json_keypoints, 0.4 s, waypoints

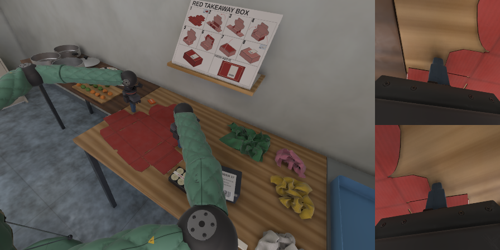R 849 -199 814, 0 0 -100, -1 -100 0, 0. L 852 201 815, 0 0 -100, 0 -100 0, 0. Base. Camera 394 -571 1475, 60 45 -66, 66 -75 8
{"right": {"points": [849.2, -199.0, 934.2, 848.8, -189.2, 814.2, 848.6, -209.2, 814.2]}, "left": {"points": [852.3, 200.9, 934.8, 852.3, 191.3, 814.8, 852.3, 211.3, 814.8]}, "base": [0.0, 0.0, 0.000]}

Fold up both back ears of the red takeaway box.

{"right": {"points": [847.5, -189.2, 928.8, 847.6, -179.1, 808.8, 847.4, -199.4, 808.8]}, "left": {"points": [850.6, 190.1, 927.9, 850.8, 180.4, 807.8, 850.9, 200.4, 807.9]}}
